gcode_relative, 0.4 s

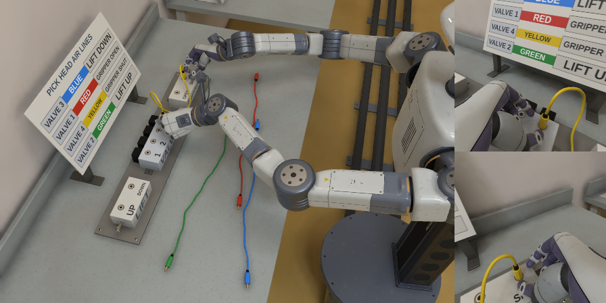R 759 -313 72, 55 39 -74, 60 -80 2, 12, tips 17 29 124, 16 67 126, 6 44 65, -10 42 58, -22 40 53. L 790 -92 71, 46 -51 -72, -80 -60 -8, 14, tips 17 -27 124, 16 -67 126, 7 -44 65, -10 -42 58, -22 -41 53. Base. Camera 480 794 1099, 8 -61 -79, -99 -13 -1

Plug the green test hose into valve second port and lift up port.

T1 G91 G1 X-41.2 Y-5.8 Z13.5 A-7.6 B5.1 C2.8 S13.9
T1 M100 (thumb) -0.5 1.0 0.8
T1 M100 (index) -0.3 -2.5 0.3
T1 M100 (middle) 0.1 0.8 6.9
T1 M100 (ring) 0.1 -1.0 4.1
T1 M100 (little) -0.3 -0.8 4.3
T2 G91 G1 X-28.2 Y54.9 Z12.9 A8.9 B2.5 C-3.3 S14.3
T2 M100 (thumb) -0.3 -2.6 0.0
T2 M100 (index) -1.0 2.5 0.3
T2 M100 (middle) 0.0 -0.4 6.7
T2 M100 (ring) 0.1 1.3 5.2
T2 M100 (little) -0.8 -0.2 3.8
